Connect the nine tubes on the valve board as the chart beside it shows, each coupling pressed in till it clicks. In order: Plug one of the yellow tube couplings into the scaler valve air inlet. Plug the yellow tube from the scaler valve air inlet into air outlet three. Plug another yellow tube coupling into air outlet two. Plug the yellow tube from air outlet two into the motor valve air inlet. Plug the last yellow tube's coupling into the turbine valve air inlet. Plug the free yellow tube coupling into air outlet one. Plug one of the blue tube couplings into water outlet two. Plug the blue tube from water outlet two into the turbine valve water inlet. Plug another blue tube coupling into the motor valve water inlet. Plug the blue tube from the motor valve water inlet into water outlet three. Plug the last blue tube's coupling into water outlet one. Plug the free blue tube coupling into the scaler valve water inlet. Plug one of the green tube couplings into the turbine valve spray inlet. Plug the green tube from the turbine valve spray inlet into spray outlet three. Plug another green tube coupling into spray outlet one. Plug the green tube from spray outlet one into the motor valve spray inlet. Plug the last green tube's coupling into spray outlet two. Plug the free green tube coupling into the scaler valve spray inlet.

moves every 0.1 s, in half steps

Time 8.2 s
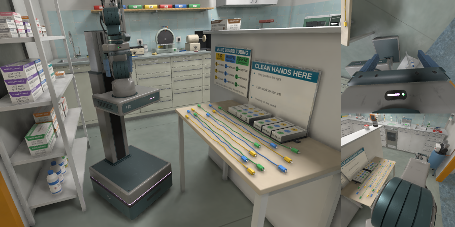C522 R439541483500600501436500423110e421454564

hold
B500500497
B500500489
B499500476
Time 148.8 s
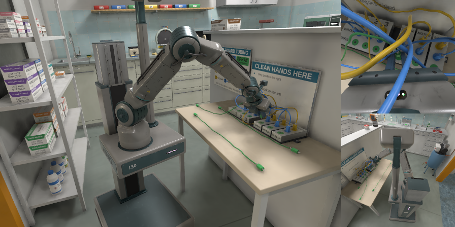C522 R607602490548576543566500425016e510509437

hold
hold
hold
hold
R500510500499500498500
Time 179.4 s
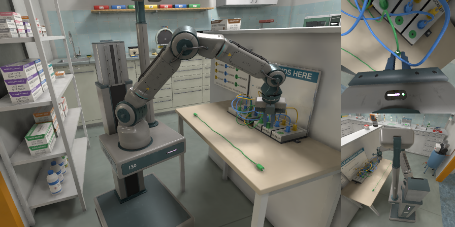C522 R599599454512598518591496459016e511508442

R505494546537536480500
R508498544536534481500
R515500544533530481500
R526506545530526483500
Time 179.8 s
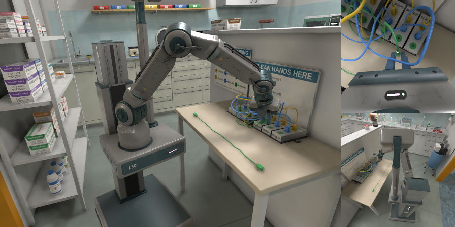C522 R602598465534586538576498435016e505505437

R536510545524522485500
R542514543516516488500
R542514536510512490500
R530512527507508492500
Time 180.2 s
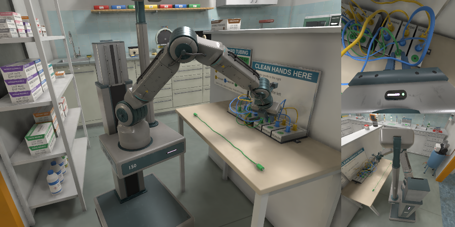C522 R610601474545578543568500427016e509509434

R519508516505506494500
R509502508
hold
hold
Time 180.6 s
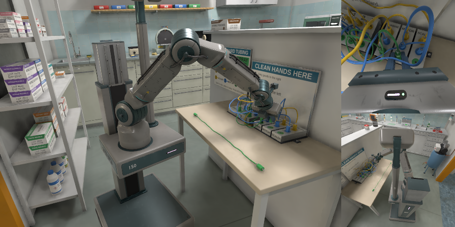C522 R612602475548577543567500425016e510511434

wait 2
R500510500
R500520500500500497500
R501524502
R500522500
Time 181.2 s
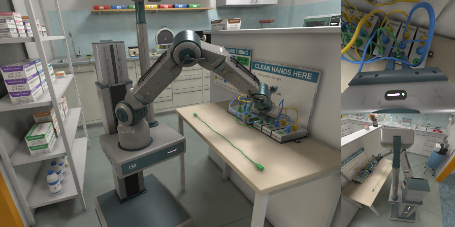C522 R612605475549576543567500426016e512513432

R500522500
R499524498
R500528500
R500532500
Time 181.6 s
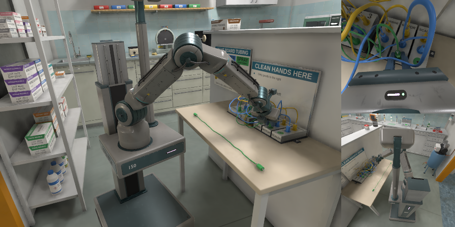C522 R612608475550575544567499425016e513515430

R500530500
hold
R500510500
R500500500e501488524
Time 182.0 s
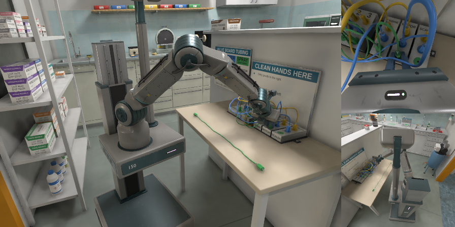C522 R612609475550575544567499425016e513516429

R500496500e499488523
hold
hold
R498498501500500500510
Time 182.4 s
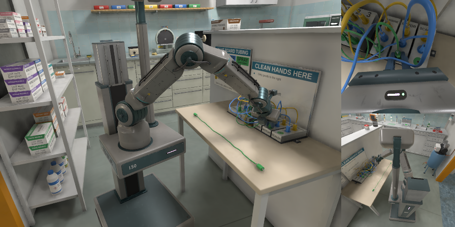C522 R612609475549576543567500425016e513514432

R498498501500500500508
hold
hold
R498496497
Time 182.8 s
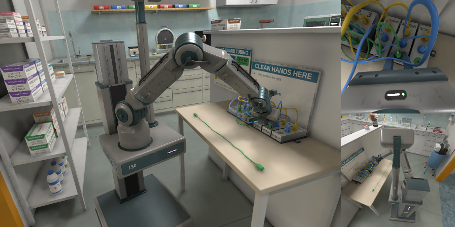C522 R612609475549576543567500425024e513514432

R489480488498502501500
R475462476
R459444465498506504500
R449436455496512508500
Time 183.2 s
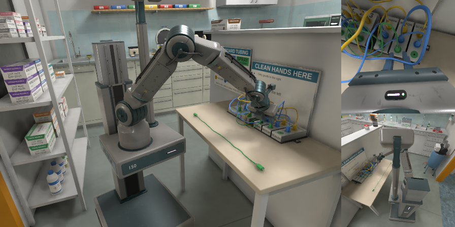C522 R606600469549578540564500423024e506508433

R444438455491520514500
R441450457488528521500
R439468475490534527500
R440484497491538532500
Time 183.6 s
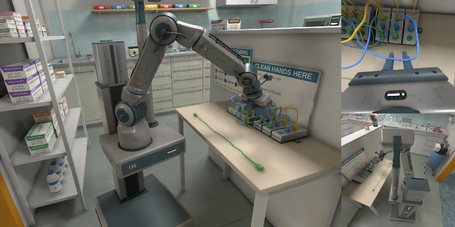C522 R595591463544586527549502413024e494496446

R439496522492542536500
R441500544494544539500
R441504554496544538500
R441506558497544537500
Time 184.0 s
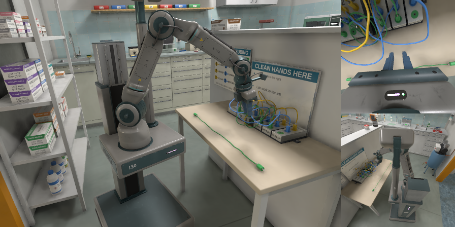C522 R581591471523597511515507401024e490492460

R442506563499544538500
R440504564497544540500
R440506564497544540500
R439506565500544537500
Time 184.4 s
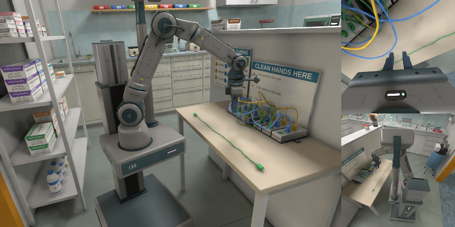C522 R568592485498600505481505402024e492492467

R441508568505542536500
R441512571511542534500
R440520574517542532500
R439524575523542531500
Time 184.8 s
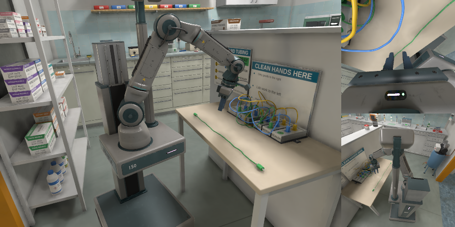C522 R556595500477596517451504413024e495494471

R440526577524542529500
R441528578526544528500
R442528580527544527500
R444528579528544524500
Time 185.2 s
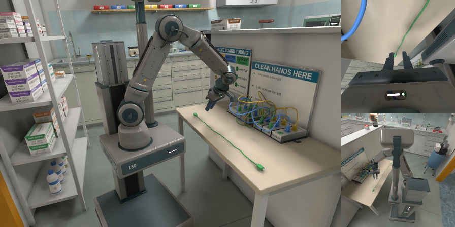C522 R543601517468585543425505434024e497495470

R447528577528542524500
R454530572528542524500e516508498
R465530556525538521500
R474528542521532515500
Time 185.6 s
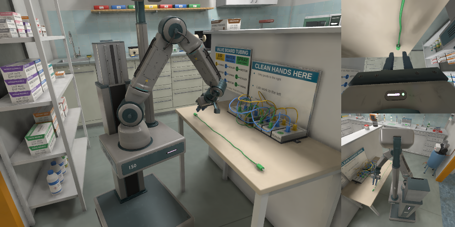C522 R534606529470571563410501456024e500497470

R487522522514522509500
R494516509509514506500
R498508504
R500504500503502500500
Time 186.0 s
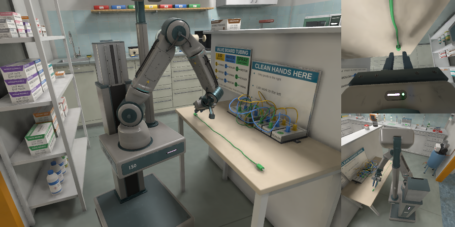C522 R532610533475565572406499467024e503499468

hold
hold
hold
R494508509
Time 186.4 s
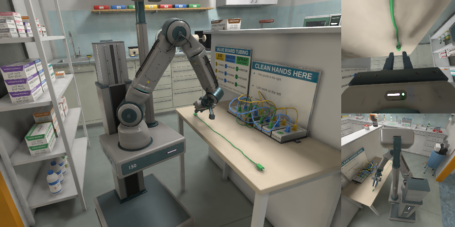C522 R533610533475564572405499467024e504499468

R492518519500502497500
R489524526
R489524526
R491520522
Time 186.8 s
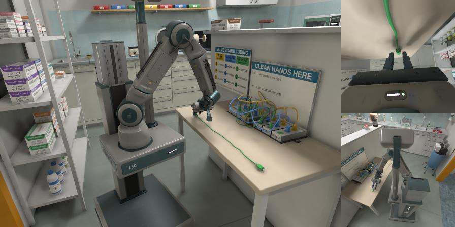C522 R530615538476564573405500468024e506501470

R493516518
R497510512
R498506507
R500502503
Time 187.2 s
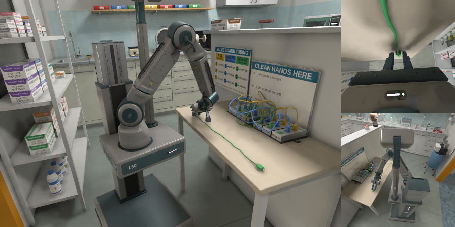C522 R529617540476564573405501468024e509503471

hold
hold
R500500500500500500476
hold
hold
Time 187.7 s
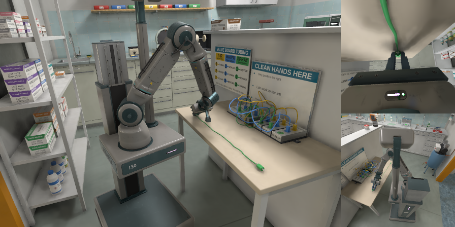C522 R530617540476564573405501468014e509503471

hold
hold
hold
R500484497493496498500
R501468494486490495500
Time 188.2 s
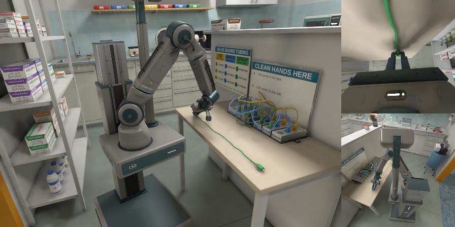C522 R530615540475567570406501466014e507502471

R505460494480484490500
R514462489475478486500
R524466482471474481500
R532472479468472477500
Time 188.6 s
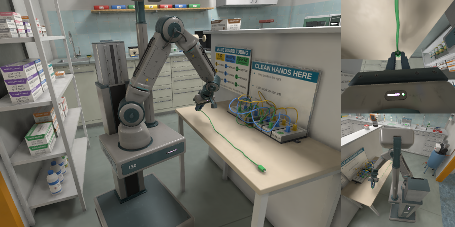C522 R533607537474581552413503451014e497496476

R538476477465470473500
R542478476465470473500
R544480475465470473500
R547480475464470472500
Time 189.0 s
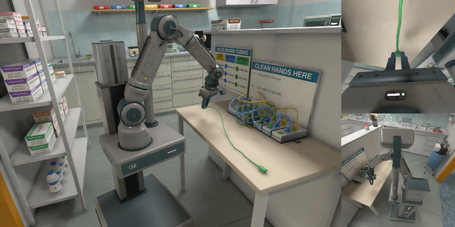C522 R543603532483595525427504432014e492494481

R548480477466470471500
R552482476467470469500
R556486478472470466500
R563490481475468463500
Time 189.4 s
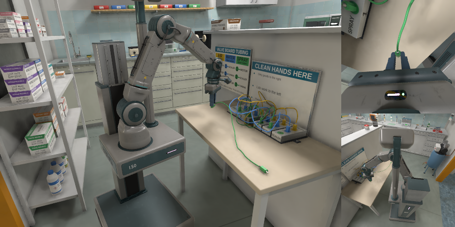C522 R554599527503600502445503417014e490494486

R567494483479468461500
R571496485480470460500
R572496486482470459500
R572496486482468459500
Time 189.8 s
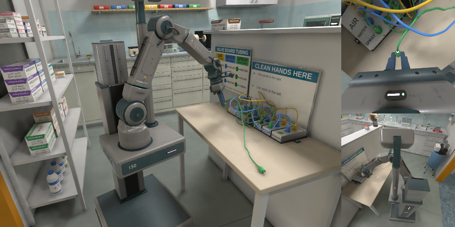C522 R569598524532594492466503406014e488494490

R570500488484470462500
R572502489487474465500
R571508492490478470500
R570512493494480475500
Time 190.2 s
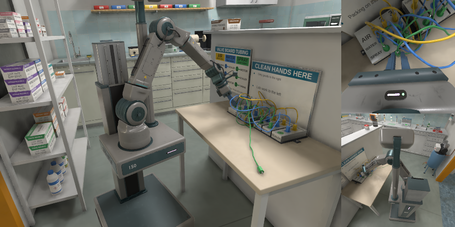C522 R585599522555583492485501401014e489496495

R562516494496486481500
R554516495498490487500
R539512499498492491500
R525508497500496493500
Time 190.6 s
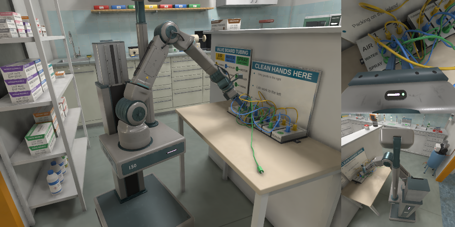C522 R595602521563578495492500400014e494501500

R510504497
R503502500
hold
R500500500500498500500
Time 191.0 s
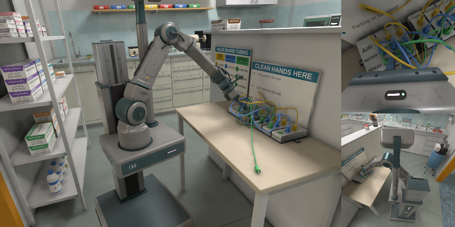C522 R596602521564577495492500400014e494502501

hold
R500500500500500500500
hold
hold
hold
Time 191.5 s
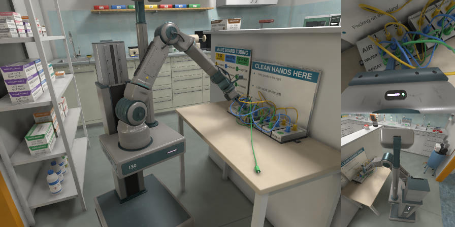C522 R596602521564577495492500400014e494502501

R500510500499500498500
R501520502496500495500
R501522502
R500518500
